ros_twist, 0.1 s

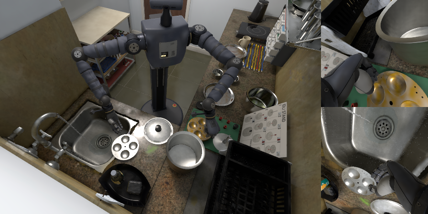R 453 -440 50, 88 39 -27, -18 -24 -95, 20, tips 15 29 124, 21 64 125, 4 64 125, -12 64 121, -28 67 109. L 657 115 94, 0 0 -100, -100 -9 0, 0, tips 21 -44 80, 18 -48 125, 6 -44 75, -10 -40 66, -22 -39 60. Base. Camera 1011 -303 1028, -56 16 -81, 26 96 1

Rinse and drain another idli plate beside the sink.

right_twist: {linear: {x: -0.027, y: 0.150, z: 0.077}, angular: {x: 0.34, y: 0.49, z: -0.38}}
right_gripper: {position: 0.020}
right_thumb: {thumb_x: 0.000, thumb_y: 0.000, thumb_z: 0.000}
right_index: {index_x: 0.000, index_y: 0.000, index_z: 0.000}
right_middle: {middle_x: 0.000, middle_y: 0.000, middle_z: 0.000}
right_ring: {ring_x: 0.000, ring_y: 0.000, ring_z: 0.000}
right_little: {little_x: 0.000, little_y: 0.000, little_z: 0.000}
left_twist: {linear: {x: 0.000, y: 0.000, z: 0.000}, angular: {x: 0.00, y: 0.00, z: 0.00}}
left_gripper: {position: 0.000}
left_thumb: {thumb_x: 0.000, thumb_y: 0.000, thumb_z: 0.000}
left_index: {index_x: 0.000, index_y: 0.000, index_z: 0.000}
left_middle: {middle_x: 0.000, middle_y: 0.000, middle_z: 0.000}
left_ring: {ring_x: 0.000, ring_y: 0.000, ring_z: 0.000}
left_little: {little_x: 0.000, little_y: 0.000, little_z: 0.000}
cmd_vel: {linear: {x: 0.000, y: 0.000}, angular: {z: 0.00}}
